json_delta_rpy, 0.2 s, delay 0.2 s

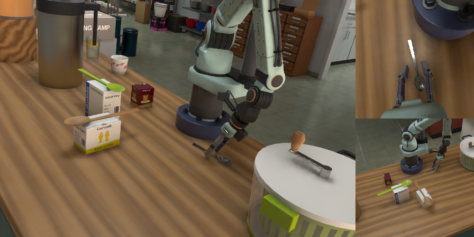R 95 143 22, 6 -43 -90, -99 -13 0, 31. Camera 736 658 464, -63 -66 -41, -76 64 14

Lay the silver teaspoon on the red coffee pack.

{"arm": {"position": {"x": 0.1, "y": 0.3, "z": -0.6}, "grip": 0.23}}
